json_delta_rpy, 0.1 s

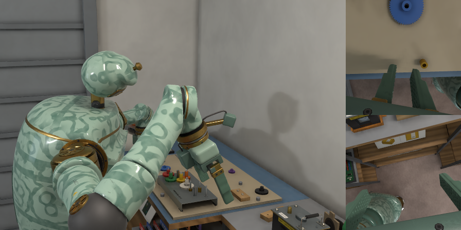R 399 -294 315, 39 14 -91, 34 -94 0, 110. L 181 545 65, 1 0 -100, 9 -100 0, 23. Base. Camera 303 -1116 680, 0 97 -24, 100 0 0

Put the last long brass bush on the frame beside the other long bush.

{"base": {"forward": 3.7, "left": -11.4, "turn_left": 0.0}}
